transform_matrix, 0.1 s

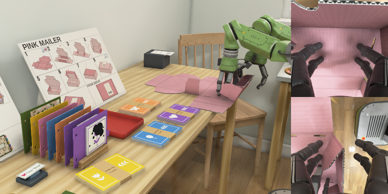R 370 -85 811, 10 8 -99, -99 2 -10, 70, tips 19 -43 147, 18 42 147, -18 42 146, -18 -51 146. L 445 28 798, 1 -1 -100, 2 100 -1, 74, tips 18 45 147, 18 -45 147, -18 -46 147, -18 46 147. Base. Camera 124 1471 1278, 41 -84 -34, -89 -45 2
right matrix: -0.017 -0.995 0.099 0.370 -0.997 0.024 0.075 -0.085 -0.077 -0.098 -0.992 0.811; gripper: 0.070; thumb: 0.019 -0.043 0.147; index: 0.018 0.042 0.147; middle: -0.018 0.042 0.146; ring: -0.018 -0.051 0.146
left matrix: -1.000 0.017 0.009 0.445 0.017 1.000 -0.005 0.028 -0.009 -0.005 -1.000 0.798; gripper: 0.074; thumb: 0.018 0.045 0.147; index: 0.018 -0.045 0.147; middle: -0.018 -0.046 0.147; ring: -0.018 0.046 0.147
base: 0.000 0.000 0.000

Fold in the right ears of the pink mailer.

right matrix: -0.015 -0.995 0.096 0.378 -0.996 0.023 0.081 -0.081 -0.083 -0.094 -0.992 0.809; gripper: 0.053; thumb: 0.019 -0.036 0.147; index: 0.018 0.030 0.147; middle: -0.018 0.030 0.146; ring: -0.018 -0.051 0.147
left matrix: -1.000 0.017 0.002 0.443 0.017 1.000 -0.002 0.029 -0.002 -0.002 -1.000 0.786; gripper: 0.078; thumb: 0.018 0.046 0.147; index: 0.018 -0.049 0.148; ring: -0.018 0.043 0.148
